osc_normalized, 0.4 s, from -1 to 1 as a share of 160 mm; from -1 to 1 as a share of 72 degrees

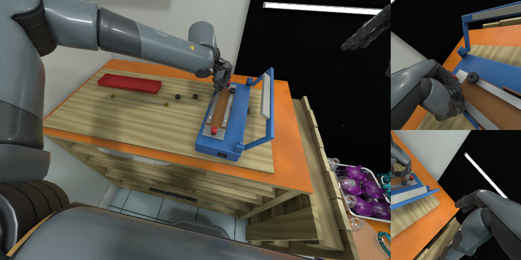R 523 -303 320, 0 0 -100, 97 26 0, 96, tips 17 -13 122, 29 106 123, 6 107 125, -18 107 121. L 636 14 112, -1 -1 -100, -86 51 0, 16, tips 16 -29 123, 25 -62 125, 6 -61 124, -13 -42 57. Base. Camera 124 14 482, 59 12 -80, 19 -98 0

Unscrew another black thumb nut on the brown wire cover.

[0.000, 0.000, 0.000, 0.000, 0.000, 0.000, -1.00, 0.000, 0.000, 0.000, 0.000, 0.000, 0.000, 0.000, 0.000, 0.000, 0.000, 0.000, 0.000, 0.004, -0.004, -0.002, 0.003, 0.002, 0.582, 0.97, 0.000, 0.000, 0.000, 0.000, 0.000, 0.000, 0.000, 0.000, 0.000, 0.000, 0.000, 0.000, 0.000, 0.000, 0.000]
